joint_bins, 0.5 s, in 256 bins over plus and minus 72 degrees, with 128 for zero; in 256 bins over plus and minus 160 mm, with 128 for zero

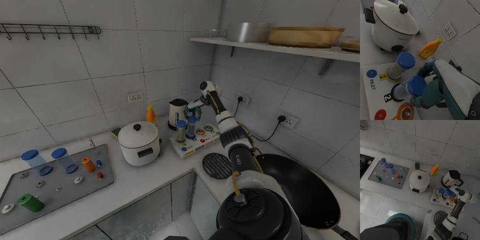R joints 44 58 62 72 -90 -47, 479 -606 1005, 0 0 -100, 89 46 0, 57, tips 15 11 125, 24 82 126, 7 83 125, -10 40 66, -21 39 60. Torso joints 347. Base. Head -45 34. Camera 72 -69 1465, 57 -59 -58, -71 -71 2

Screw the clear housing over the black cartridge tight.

159 117 93 111 110 87 102 128 133 127 128 125 127 128 124 128 128 128 128 128 128 128 128 128 128 128 128 128
